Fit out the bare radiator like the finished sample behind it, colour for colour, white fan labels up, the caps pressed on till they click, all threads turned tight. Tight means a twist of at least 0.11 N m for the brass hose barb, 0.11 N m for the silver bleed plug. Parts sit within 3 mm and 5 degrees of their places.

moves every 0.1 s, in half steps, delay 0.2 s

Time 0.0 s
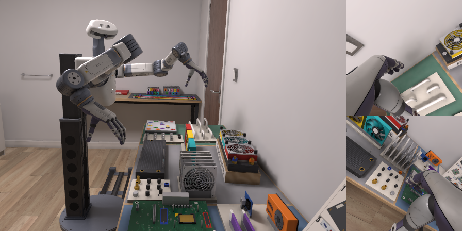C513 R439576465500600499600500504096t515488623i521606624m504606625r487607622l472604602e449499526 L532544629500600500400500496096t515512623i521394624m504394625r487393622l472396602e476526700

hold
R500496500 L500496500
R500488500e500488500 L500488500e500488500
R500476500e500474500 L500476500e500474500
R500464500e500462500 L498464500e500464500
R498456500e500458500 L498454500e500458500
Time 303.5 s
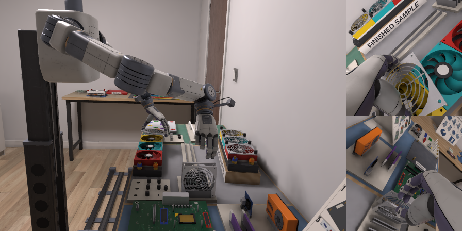C513 R530587466500600500503500400014t515532624i524562625m507562626r490540566l479539559e468519440 L475603578491599492402493520096t515520619i521388620m504394625r488391620l472396603e424530662

L485512523512472490500e488520491
L489522516510480494500
L494518508506490498500
hold
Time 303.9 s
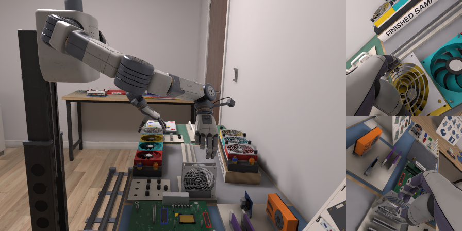C513 R530587466500600500503500400014t515532624i524562625m507562626r490540566l479539559e468518440 L472605583500600499400500499096t515520619i521388620m504394625r488391620l472396603e421534660

hold
L500500500
hold
Lr499503501
hold
L500502500
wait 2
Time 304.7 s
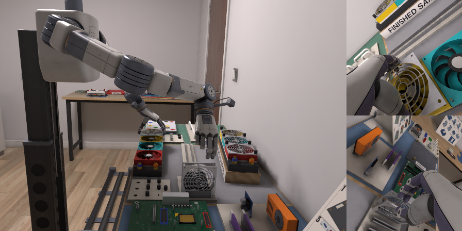C513 R530587466500600500503500400014t515532624i524562625m507562626r490540566l479539559e468518440 L472606583500600500400500498096t515520619i521388620m504394625r487391620l472396603e421535660

hold
R498514498 L500510500502504502500
R498528496 L500518500502508504500
R498534496 L502514500
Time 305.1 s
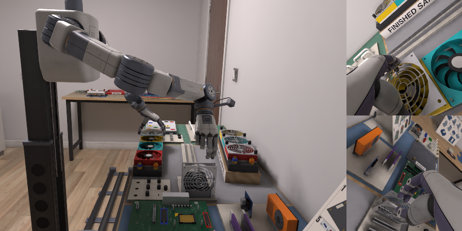C513 R530588466500600500503500400014t515532624i524562625m507562626r490540566l479539559e468519441 L471607583499600501400499499096t515520619i521388620m504394625r487391620l472396603e421535659

R498530498
R498528500
R500526500
R500516500
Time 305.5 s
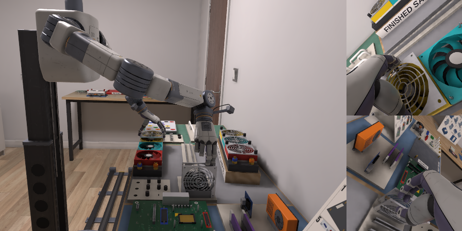C513 R530595465500600500503500400014t515532624i524562625m507561625r490540566l479539559e467522442 L472609583498600501400498502096t515520619i521388620m504394625r487391620l472396603e421536659

Rm500502501
Rm499503501
hold
R498514500504500500500m500504501
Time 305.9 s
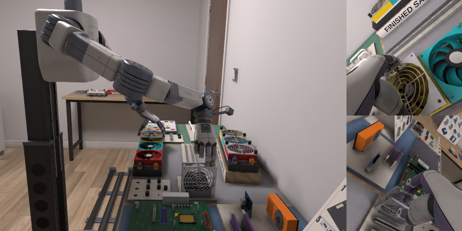C513 R530595465500600499503499400013t515532624i524562625m506560624r490540566l479539559e467522443 L471609584498600501400498502096t515520619i521388620m504394625r487391620l472396603e421536659

Rm500504502
L502500498
hold
Rm500503502 Lr501503501
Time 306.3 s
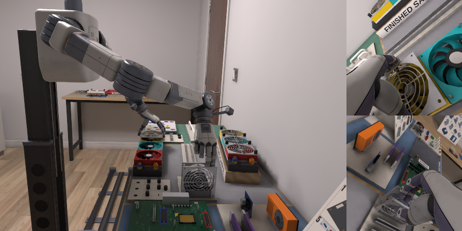C513 R530595465501600499503499400014t515532624i524562625m506561625r490540566l479539559e467522442 L471609583498600501400498502096t515520619i521388620m504394625r487391620l472396603e421536659

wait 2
Rm500504502 Lm500494499
hold
Lm500494499
Rm500504502 Li500504502
hold
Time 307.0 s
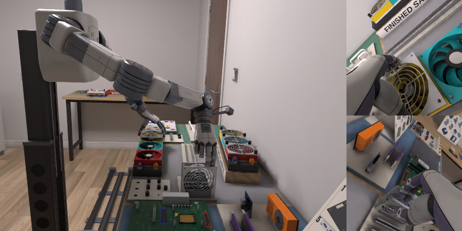C513 R530595465501600499503499400014t515532624i524562625m506561625r490540566l479539559e467522442 L471609583498600501400498502096t515520619i521387620m504388624r488390620l472396603e421536659

Li500505502
hold
Rm500504502
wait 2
L502504498
L504510496500500502500
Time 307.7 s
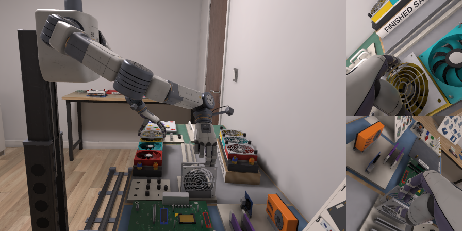C513 R530595465501600499503499400014t515532624i524562625m506562625r490540566l479539559e467522442 L471609583498600501400498502096t515519619i521387620m504386624r488390620l472396603e421536659

Rm501503502 L504512496
L502510498
L502510498
R500516498m500504502 L502510498
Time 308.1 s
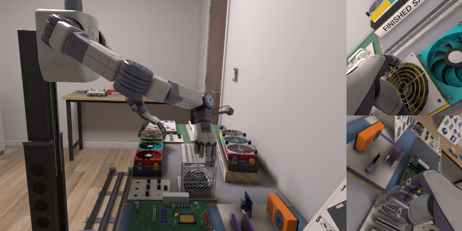C513 R530595465501600499503499400014t515532624i524562625m507562625r490540566l479539559e467522442 L471611583497600501400497502096t515519619i521387620m504386624r488390620l472396603e421537658

L502514498
L502518498
hold
hold
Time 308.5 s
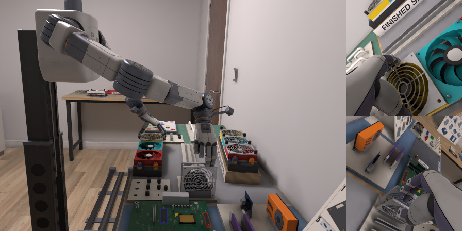C513 R530595465501600499503499400014t515532624i524562625m506562626r490540566l479539559e467522443 L471614583498600501400497502096t515519619i521387619m504386624r488390620l472396603e421538658

hold
R498508500t500501500i500499500m500499500 L502504500t500498501i500503501r500502501
R498502502t501507498i499497499m500496498r500500499l500500499 Lt501500500i500500501r500501500
R500502502t501513496i499494498m499493497r500500497l500500497 Lt500502499i500498499m500498499r500498499l500498499
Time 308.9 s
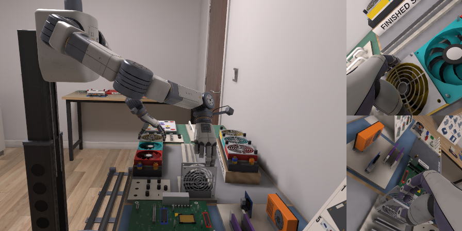C513 R530595466501600499503499400014t515532624i524562625m507562626r490540566l479539559e467522442 L471614583497600501400497502096t515520619i521387619m504386624r488389620l472396603e421538658

Rt502515495i499493498m499493497 L502500500t500504498i500496497m500495497r500496497l500496497
R498506502r500500497l501500497 Lt502509495i500490492m500490492r500488492l500488490
R498510502t501507498i499496499m500495498r500500497 Lt499514488i500486488m500489489r500486489l498484486
Ri499495499m500494498l501501498 Lt498509492i500490492m500492491l498486488
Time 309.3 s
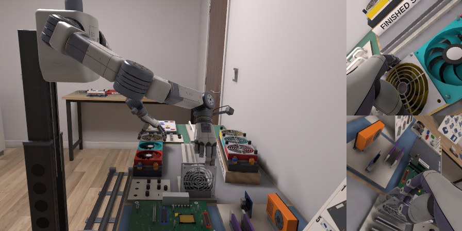C513 R530595466500600500503500400000t516542621i523557624m506557623r490540563l479539556e467522442 L472614583497600501400497502096t516525616i521381616m504381620r488384616l473393600e421538658

R500510500t501508497r500500497l500500498 Lt499504495m500493493r500492494
Rl500500498 Lt500501499l499496496
Rt500509497r499501497l500500498 Lm500498498l499496495
Rt500507498i500497499m500497499
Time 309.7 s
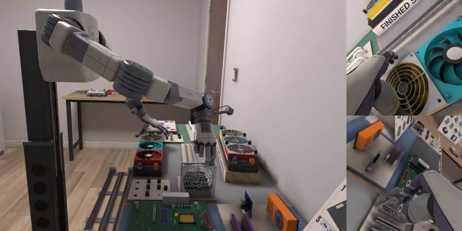C513 R530595466501600500503500400000t516541622i523556624m506556623r491540559l479539553e467522442 L472614583497600501400497502096t515535608i521371608m504371609r487371606l471379588e421538658

R500504500t500502500i500499500m500499500r500500501l500500501
R500496498t500499500i500501500m500501500 Ll499498497
R502478492t500498500i500502500m500502500
R501464482502500500500
R502470464504500502500t500498500i500502500m500502500r500500501l500500501
